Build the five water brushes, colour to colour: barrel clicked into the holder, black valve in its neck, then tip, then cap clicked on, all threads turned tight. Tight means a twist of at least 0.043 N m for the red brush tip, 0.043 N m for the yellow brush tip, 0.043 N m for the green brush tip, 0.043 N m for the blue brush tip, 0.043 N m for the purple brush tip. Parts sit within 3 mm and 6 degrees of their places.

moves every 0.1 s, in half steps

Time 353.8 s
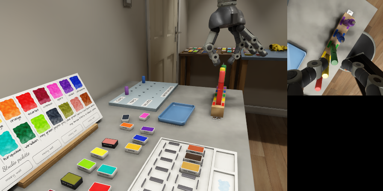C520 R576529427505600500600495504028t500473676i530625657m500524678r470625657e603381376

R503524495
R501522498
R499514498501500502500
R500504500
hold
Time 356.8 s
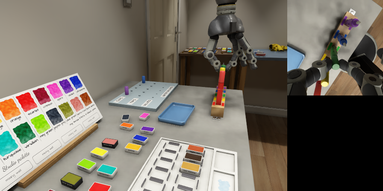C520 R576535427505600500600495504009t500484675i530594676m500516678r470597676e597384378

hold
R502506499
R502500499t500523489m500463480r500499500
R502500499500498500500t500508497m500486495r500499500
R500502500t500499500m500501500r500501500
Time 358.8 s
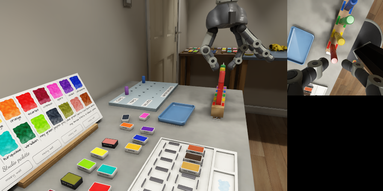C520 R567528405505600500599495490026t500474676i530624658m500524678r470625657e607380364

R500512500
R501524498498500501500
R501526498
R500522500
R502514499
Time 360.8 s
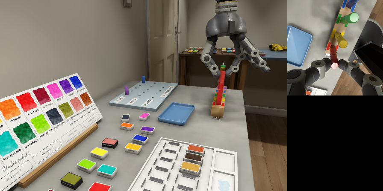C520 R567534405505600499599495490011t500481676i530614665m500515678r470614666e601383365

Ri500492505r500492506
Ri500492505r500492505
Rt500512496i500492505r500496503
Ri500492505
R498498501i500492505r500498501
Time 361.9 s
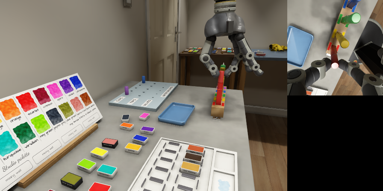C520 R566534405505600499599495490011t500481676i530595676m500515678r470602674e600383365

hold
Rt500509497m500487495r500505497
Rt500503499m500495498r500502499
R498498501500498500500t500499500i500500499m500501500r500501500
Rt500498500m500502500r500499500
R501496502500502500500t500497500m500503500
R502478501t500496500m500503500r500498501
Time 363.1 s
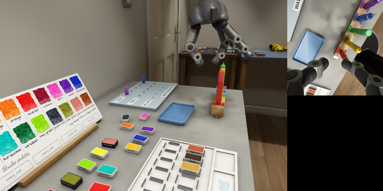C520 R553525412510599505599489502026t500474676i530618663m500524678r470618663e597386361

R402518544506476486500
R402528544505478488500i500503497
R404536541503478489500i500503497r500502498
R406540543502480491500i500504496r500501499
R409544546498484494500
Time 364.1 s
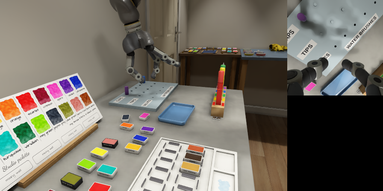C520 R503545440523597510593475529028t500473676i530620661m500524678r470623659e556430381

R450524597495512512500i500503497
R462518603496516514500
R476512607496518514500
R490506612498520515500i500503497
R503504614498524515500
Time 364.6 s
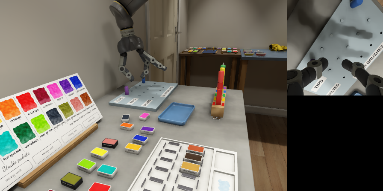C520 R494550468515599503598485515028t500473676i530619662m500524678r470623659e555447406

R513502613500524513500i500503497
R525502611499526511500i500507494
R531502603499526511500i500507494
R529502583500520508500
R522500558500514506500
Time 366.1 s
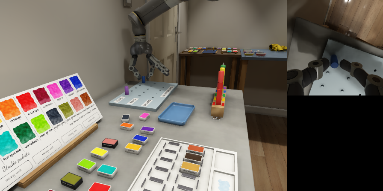C520 R502559499505600500599495490019t500477675i530624658m500519677r470622660e564464431

Rt500499500i500501499m500502501r500503497
Rt500499501i500505496r500504496
Ri500505496m500506502
Ri500503497m500503501
Rt500503500m500497500r500503497
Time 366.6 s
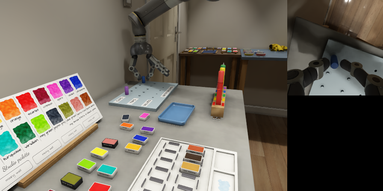C520 R502560499505600500599495490021t500477676i530624658m500521678r470622660e564464430

R500500500500498500500t500505500m500496500
Rt500505500m500495500
Rt500505500m500496500
R500496500500502500500t500501500m500499500
R503484497t500512495i500501499m500482492r500502498
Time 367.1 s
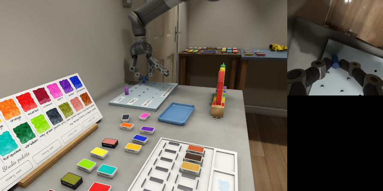C520 R502559499505600500599495490014t500481676i530621660m500518678r470621661e564464430

R510472491499498496500t500523489i500498502m500465481r500499501
R531476466498492488500t500531483i500494504m500455471r500495504
R554486442499488482500i500493506m500456473r500493505
R568484436498488480500t500530484i500492506m500456473r500492506
R578474439500490479500i500492505r500492506
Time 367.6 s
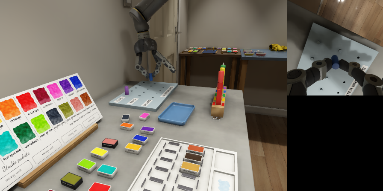C520 R512554489516599500599484498009t500483675i530614666m500516677r470613666e560448419

R582464446499494484500i500492505r500492505
R581456451500498487500i500494504r500495503e501424435
R582450454502500491500i500492504r500499501
R580448453500500494500i500494503r500496502
R580446453501502496500
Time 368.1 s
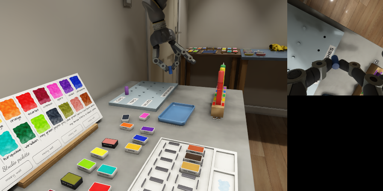C520 R535542475525597502597475500009t500483675i530601674m500516677r470607671e562425401

R579446451502502499500i500495502r500498501
R576448448501504502500i500495502r500497501
R578450447501504504500
R580456445500504506500
R578460441498506509500i500498501r500496502
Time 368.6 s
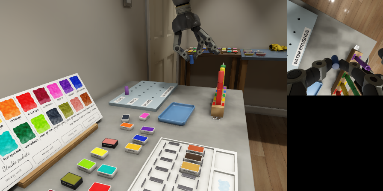C520 R556528461520598502598480497009t500483675i530596676m500516677r470600674e576401388

R577464437498506509500r500495502
R576470433499506511500
R575480431500508513500
R572490433497508511500
R553504448496504507500
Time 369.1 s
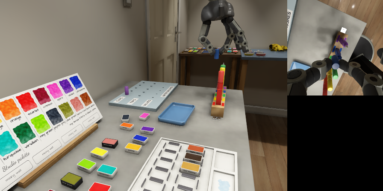C520 R577522443508600501599492491009t500483675i530595676m500516677r470595676e601382380

R530516468499502504500
R512512486
hold
hold
hold
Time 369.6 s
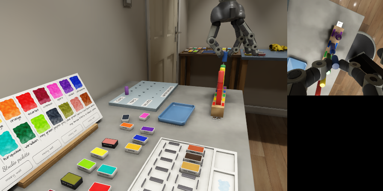C520 R581524438506600501599494490009t500483675i530595676m500516677r470595676e605380379

R494514500499500496500
R489528499500500494500
R491536498
R498538501
R504532501
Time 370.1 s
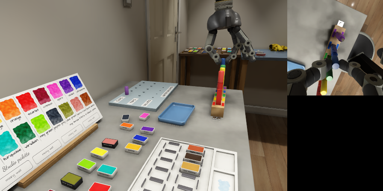C520 R579531438509600501599491490009t500483675i530594676m500516677r470595676e596385380

R502524499
R500512500500500500500
hold
hold
R502506501499500502500
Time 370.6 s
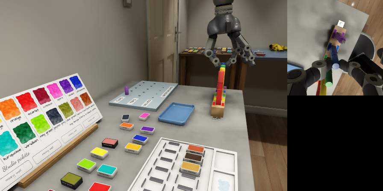C520 R579534438509600501599491490009t500483675i530594676m500516677r470595676e594386382

R505510503497500505500
R505514503
R502518499
R499518498
hold
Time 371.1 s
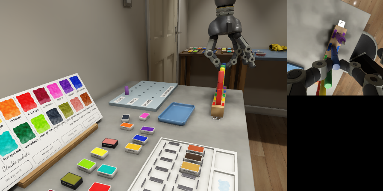C520 R580535438507600500599493490009t500484674i530594676m500516677r470595676e594386384

hold
R502510499
R502506499t500522490m500464482
R501506502t500508497m500487495
R500506500498498501500t500499500m500500501
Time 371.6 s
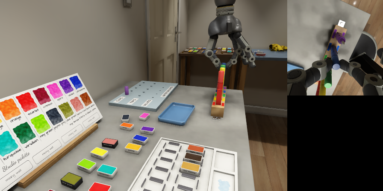C520 R580535438507600499599493490010t500484674i530594676m500517677r470595676e595386384

Rt500498500m500501500
R502506501500500500500t500497500m500502500
Rt500496500m500502499
R500498500
R502484499m500502500
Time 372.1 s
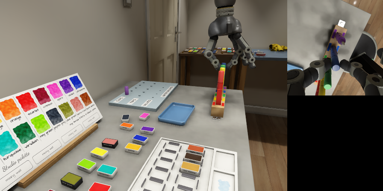C520 R580536438507600499599493490017t500480674i530594676m500520677r470595676e594386384

R502470499501500502500t500498500i500509496r500508496
R502464499t500497501i500519490m500502501r500517491
R504466499499502502500t500497501i500520489r500517491
R502480499t500497501i500516489m500502500r500516489
Ri500510492r500514489
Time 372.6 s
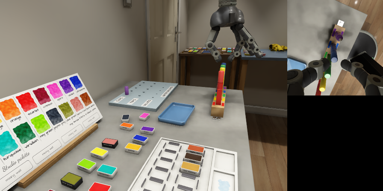C520 R581528438505600499599495490022t500476675i530615666m500522678r470613667e602382382

R500500500t500498501i500508493m500501500r500511491
Ri500507494r500508494
R499500498t500503501i500505496m500497501r500504497
R494500487t500505500m500496500
R488498474i500501499m500495500
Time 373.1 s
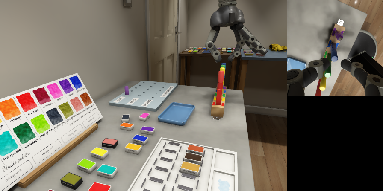C520 R580527437505600499599495490021t500477676i530625657m500521678r470625657e602382381

R486498467502500499500t500506500m500494500
R485498465t500505500m500495500
R484498467t500505500m500495500
R485498471t500503499m500494498
R492500481t500512495i500495504m500481492r500498502
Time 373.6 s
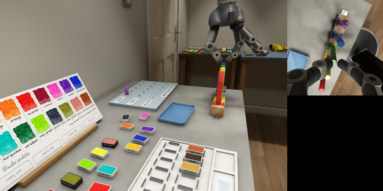C520 R576527428505600500599495489007t500484676i530624657m500514678r470624658e604381376

Rt500504499i500499501m500494498r500500499
Rt500510496i500495504m500486494r500497502
Rt500498501i500502498m500504502r500502498
Rt500499500i500498502m500501501r500498502
Rt500502502i500504497m500501503r500503498
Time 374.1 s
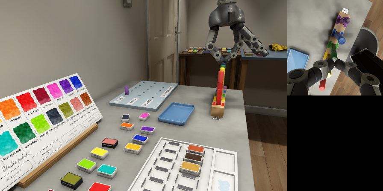C520 R576527427505600499599495490000t500486675i530622659m500509676r470622659e604380376

Rt500502501m500499502
Rt500503501m500498501
Rt500505498m500492497
Rt500517492i500497503m500474486r500497503
R500508500t500521489i500491508m500468481r500491508
R500516500t500515493m500478488
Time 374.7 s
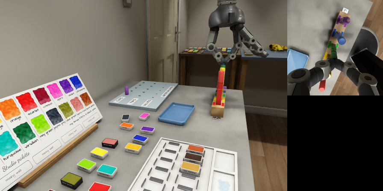C520 R576528427505600499599495490000t500489675i530620661m500506677r470620661e604381376

R498518501t500508496i500491507m500487494r500491507
R498518501t500502499i500492506m500497499r500491506
R498524501t500512494i500492506m500481491r500492506
R496530501t500523487m500466479r500493504
R498528499t500529482m500457471r500494504
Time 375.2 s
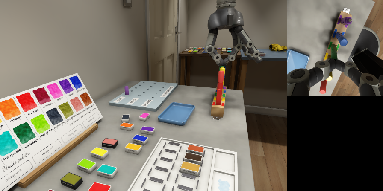C520 R575529428505600499599495489000t500490674i530609670m500507675r470607670e601382376

Rt500529483i500499501m500458472r500497502
Rr500495503
Rt500495502i500516487m500503503r500519486
R502516499m500501503
R504506499
R506498498t500496502m500502504
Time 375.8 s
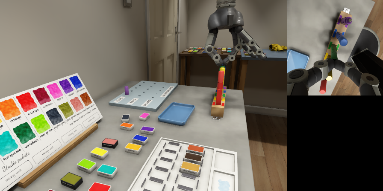C520 R575529428505600499599495490000t500486675i530619662m500506675r470622659e602382376

R504490499m500501503
R502490499t500508497i500503497m500491496r500499501
Rt500521490i500499500m500471483r500495504
Rt500531483i500496503m500459470r500493506
Rt500530483i500494505m500459470r500492506
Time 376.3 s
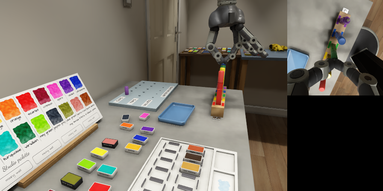C520 R576528427505600499599495490000t500489674i530616664m500505676r470620661e604381376

Ri500495504r500492506
Ri500496503m500459471r500492506
R495496504t500523487i500493505m500466477r500492505
R483486511502498499500t500517490i500490506m500473483r500492505
R459484523505492496500t500512493i500490506m500481489r500492505
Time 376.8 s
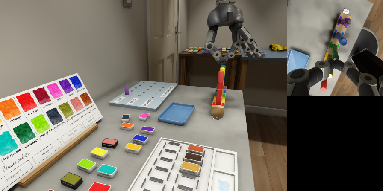C520 R574526429505600500599495490000t500489674i530606672m500505676r470608669e604381375

R430490538507488496500t500506496i500492505m500490494r500492505
R411498545508486493500t500503497i500498501m500493495r500496502
R405504545508484493500t500494499i500510494m500505499r500508495
R401508538507484496500t500485501i500518488m500518502r500519487
R402512534505486496500t500482502i500523483m500522504r500521485
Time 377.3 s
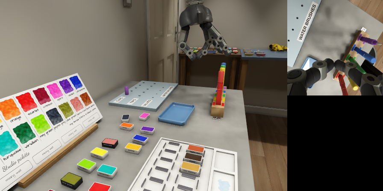C520 R551526440511599508599489503004t500484673i530609670m500511675r470610668e586392374

R400520528503486497500t500486502i500516487m500517503
R401526524503486497500t500493501r500507494
R401528519501486498500t500498501m500502500
R400532515500488500500i500504496
R402538515500490500500t500501501m500499500
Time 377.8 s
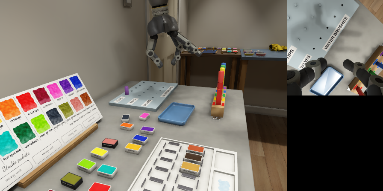C520 R523533446514598511598484515033t500471676i530622660m500527678r470624657e568409378

R403542512498490501500
R403542510495492504500m500498500
R406544514493496506500t500501500
R408544519492498509500
R409542525491502511500t500502500m500499500
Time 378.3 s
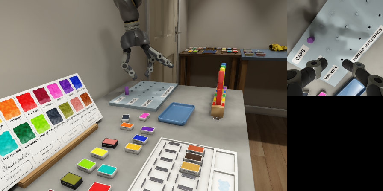C520 R496545449512599507597487522030t500472676i530622660m500525678r470625657e556432389

R423536527491506513500
R444526529493508512500
R467512522495506510500
R486502510
R497498503
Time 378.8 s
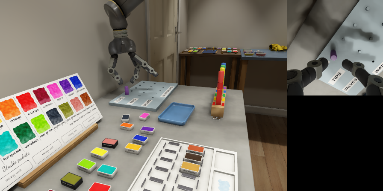C520 R483551455506600500598494518028t500473676i530622660m500525678r470625657e554446400

hold
hold
R501512502
R501524502
R501532502
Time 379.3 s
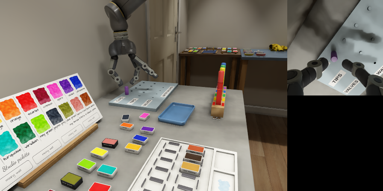C520 R483554455505600501598495518028t500473676i530622660m500525678r470625657e553447401

R499532502t500503500i500503497m500496500
R501526502t500507498i500502498m500490497r500498502
R500516500t500503500i500503497m500497500r500501500
R502508499502500499500t500508497i500502498m500489496r500497502
Rt500499500i500505496m500503501r500500499
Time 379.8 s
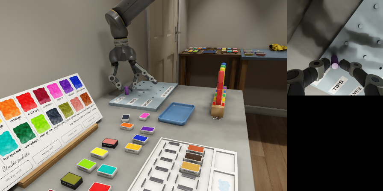C520 R483559455505600501598495518017t500478675i530621661m500518677r470624657e553451401

Rm500503501r500501499
Rt500497501m500505502r500503497
Ri500501499r500503497
Rt500502501m500496500r500504496
R500500500500498500500t500504501m500495500
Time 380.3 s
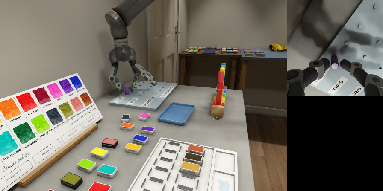C520 R483559455505600502598495518019t500477676i530625657m500520678r470619662e553451401

Rm500495500
Rt500505500m500495500
R502496499500502500500t500506498m500491497r500504496
R506484500t500517492i500495504m500473487r500501499
R515472502499498498500t500528485i500493506m500459474r500498502
